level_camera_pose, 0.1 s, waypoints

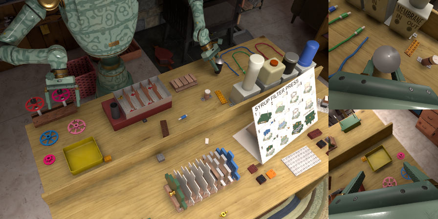R -423 949 780, 8 77 -63, -99 -2 -14, 110. L 322 1114 1205, 53 73 -43, -63 0 -78, 39. Base. Camera 1185, 1 78 62, 100 -1 0
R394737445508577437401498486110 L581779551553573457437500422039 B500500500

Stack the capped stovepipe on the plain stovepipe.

R394737445508577437401498485110 L581760551552573456436499423000
